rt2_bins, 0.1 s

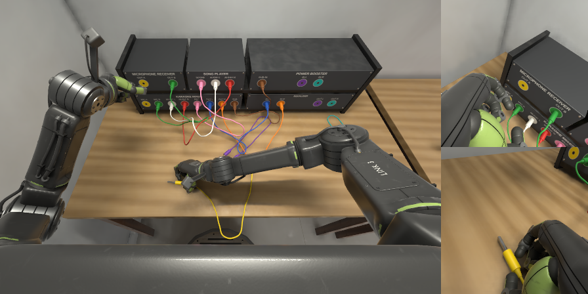R 329 140 -3, -29 36 -89, 79 62 -1, 12, tips 17 28 106, 18 66 107, 6 43 73, -10 41 64, -22 39 58. L 523 238 267, 55 -52 -66, -56 -81 17, 14, tips 17 -27 106, 17 -68 107, 6 -44 74, -10 -40 66, -21 -39 59. Base. Head 0 58. Camera 91 2 640, 52 0 -85, 0 -100 0

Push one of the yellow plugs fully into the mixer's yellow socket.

0 129 127 132 128 128 128 219 128 128 128 128 128 128 128 128 128 128 128 129 128 128 128 128 128 128 128 128 128 216 128 128 128 128 128 128 128 128 128 128 128 128 128 128 128 128 128 128 128 128
